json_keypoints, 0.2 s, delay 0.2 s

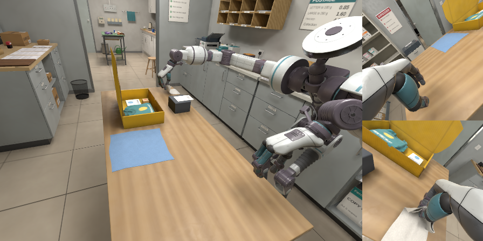R 751 -691 48, -15 0 -99, 99 0 -15, 0, tips 20 52 153, 31 66 155, 5 63 156. L 738 293 125, 9 -2 -100, -97 21 -9, 37, tips 21 -30 153, 30 -87 155, 6 -87 155. Base. Camera 1178 534 525, -37 -77 -52, -92 39 7
{"right": {"points": [769.0, -690.4, 166.7, 741.4, -690.7, 49.5, 761.2, -690.7, 46.5], "thumb": [20.5, 51.6, 153.3], "index": [31.1, 65.7, 155.5], "middle": [5.4, 63.5, 156.1]}, "left": {"points": [727.6, 295.2, 244.6, 710.9, 299.2, 122.5, 766.1, 287.5, 127.8], "thumb": [20.9, -29.9, 153.0], "index": [29.6, -87.0, 154.5], "middle": [5.7, -87.2, 154.5]}, "base": [0.0, 0.0, 0.000]}

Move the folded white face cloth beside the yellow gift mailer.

{"right": {"points": [797.4, -690.5, 164.9, 768.8, -690.5, 48.0, 788.7, -690.5, 44.8], "thumb": [26.4, 90.0, 134.5], "index": [27.9, 38.5, 141.6], "middle": [6.8, 47.0, 146.9]}, "left": {"points": [727.7, 295.3, 244.4, 710.9, 299.2, 122.3, 766.2, 287.5, 127.5], "thumb": [21.1, -30.4, 153.1]}, "base": [0.1, 0.0, 0.000]}
